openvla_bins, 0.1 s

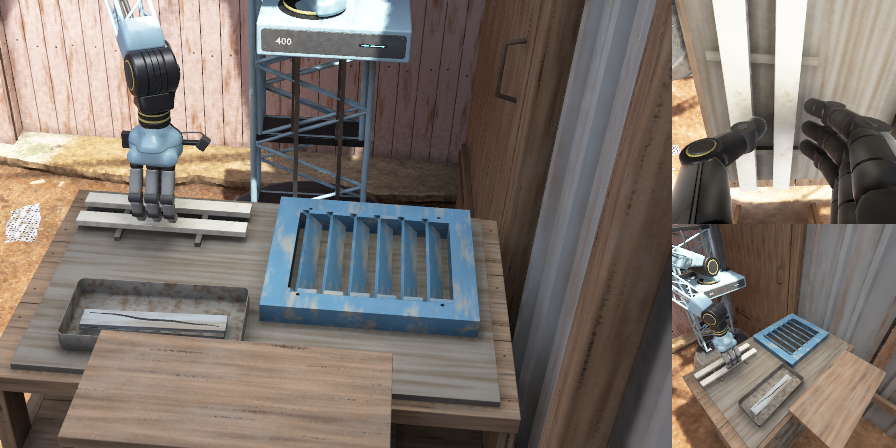R -347 -42 1804, -4 84 54, -6 53 -84, 44, tips 0 -35 176, 30 32 178, 0 32 178, -30 33 178. Camera 1866, 4 -81 -59

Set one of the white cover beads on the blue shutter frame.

128 132 130 128 128 128 73 128 128 128 128 128 128 128 128 128 128 128 128
